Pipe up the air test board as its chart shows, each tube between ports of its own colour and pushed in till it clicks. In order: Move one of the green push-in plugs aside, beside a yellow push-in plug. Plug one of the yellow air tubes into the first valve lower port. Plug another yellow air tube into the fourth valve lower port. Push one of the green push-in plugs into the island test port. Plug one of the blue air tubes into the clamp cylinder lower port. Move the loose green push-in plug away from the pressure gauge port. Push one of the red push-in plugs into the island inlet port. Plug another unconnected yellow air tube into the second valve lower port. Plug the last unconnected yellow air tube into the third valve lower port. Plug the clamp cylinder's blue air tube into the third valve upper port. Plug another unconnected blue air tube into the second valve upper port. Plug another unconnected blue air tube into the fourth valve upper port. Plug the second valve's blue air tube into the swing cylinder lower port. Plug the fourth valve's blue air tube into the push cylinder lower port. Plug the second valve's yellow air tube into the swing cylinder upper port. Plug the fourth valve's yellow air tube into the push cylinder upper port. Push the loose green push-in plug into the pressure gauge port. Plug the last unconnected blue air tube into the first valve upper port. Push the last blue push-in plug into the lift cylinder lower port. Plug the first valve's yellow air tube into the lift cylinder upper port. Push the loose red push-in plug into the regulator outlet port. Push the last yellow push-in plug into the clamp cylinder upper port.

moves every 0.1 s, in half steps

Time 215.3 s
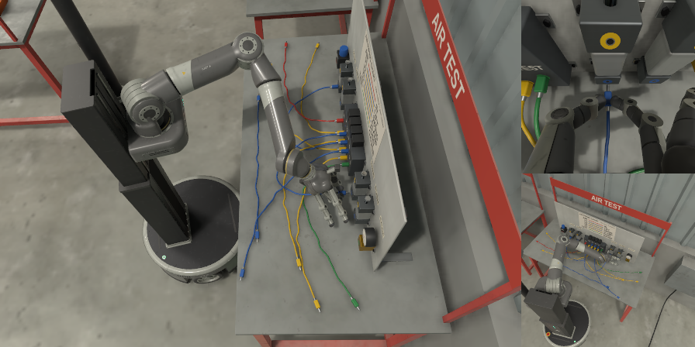C560 R543823419565576496494500400006t500484675i530625656m500514677r470626656e467727505

R512498500500502498500
R510498500
R508500500
R508500500
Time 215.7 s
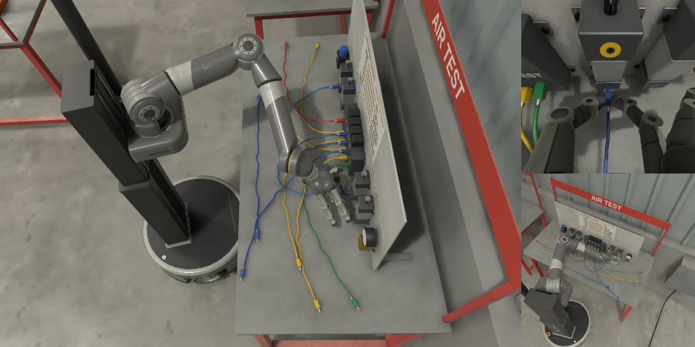C560 R545823419565575495493500400006t500484675i530625656m500514677r470626656e467728505

R508500500
hold
R506500500
hold
hold
